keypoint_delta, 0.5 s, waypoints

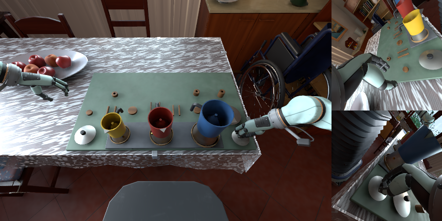R 297 509 201, 0 100 0, -100 0 8, 14, tips 13 26 105, 18 52 105, 3 52 105. L -393 412 314, 0 100 -1, -86 0 -50, 38, tips 13 -14 104, 17 -65 105, 3 -64 105. Head 0 49. Camera 1319, 0 85 52, 100 0 0

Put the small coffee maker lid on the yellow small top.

R500500500487499501513499499t501510496i499493498m500497498 L500500500496500498504500502t500500500i500500500m500500500
